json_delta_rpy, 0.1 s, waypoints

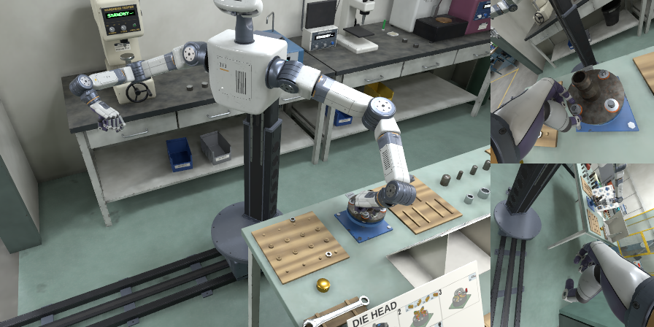R 440 -421 1018, 24 9 -97, -36 93 0, 22, tips 16 21 107, 17 72 108, 7 44 74, -10 40 66, -22 39 60. L 235 626 905, -12 3 -99, 25 97 0, 16, tips 15 -25 125, 15 -68 125, 6 -45 73, -10 -40 66, -21 -39 60. Base. Camera 1307 775 1906, -67 -41 -61, -52 85 -1

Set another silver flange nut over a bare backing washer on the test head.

{"right": {"position": {"x": 0.0, "y": 0.0, "z": -0.4}, "rotation": {"roll": 0.0, "pitch": 0.3, "yaw": -0.3}, "grip": 0.24, "thumb": {"thumb_x": 0.0, "thumb_y": 0.4, "thumb_z": 0.5}, "index": {"index_x": 0.0, "index_y": 0.7, "index_z": 0.0}, "middle": {"middle_x": 0.0, "middle_y": 0.0, "middle_z": 0.1}, "ring": {"ring_x": -0.1, "ring_y": -0.1, "ring_z": -0.1}, "little": {"little_x": 0.2, "little_y": 0.0, "little_z": 0.0}}, "left": {"position": {"x": 0.1, "y": 0.0, "z": 6.0}, "rotation": {"roll": 0.2, "pitch": 0.1, "yaw": 0.4}, "thumb": {"thumb_x": -0.2, "thumb_y": -0.1, "thumb_z": 0.0}, "index": {"index_x": -0.1, "index_y": 0.4, "index_z": 0.0}, "middle": {"middle_x": 0.0, "middle_y": -0.1, "middle_z": 0.3}, "ring": {"ring_x": -0.1, "ring_y": -0.2, "ring_z": -0.7}, "little": {"little_x": 0.1, "little_y": -0.3, "little_z": -0.4}}}
